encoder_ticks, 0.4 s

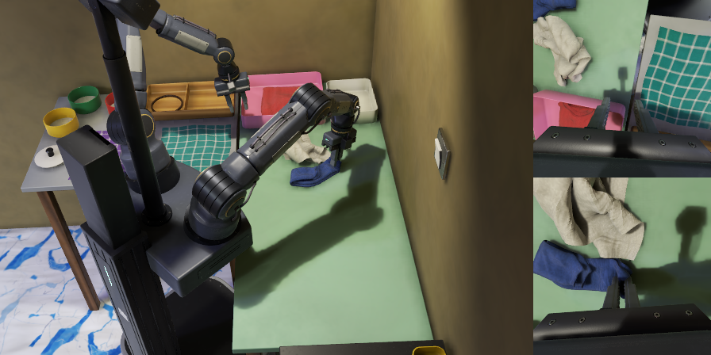R joints -4 71 1 57 -21 66 -67, 589 -138 27, -18 0 -98, 98 -12 -18, 7. L joints 17 30 25 108 -40 47 -98, 463 192 162, 11 -9 -99, -76 64 -14, 39. Torso joints 536. Base. Camera -558 -1117 1368, 48 56 -68, 72 -69 -6
2008,2851,2056,2693,1805,2800,1289,7,2244,2389,2337,3274,1595,2578,929,39,536,0,0,2048

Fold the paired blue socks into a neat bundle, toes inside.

1959,2750,2024,2862,1784,2675,1401,8,2244,2390,2336,3274,1595,2578,929,39,537,0,0,2048
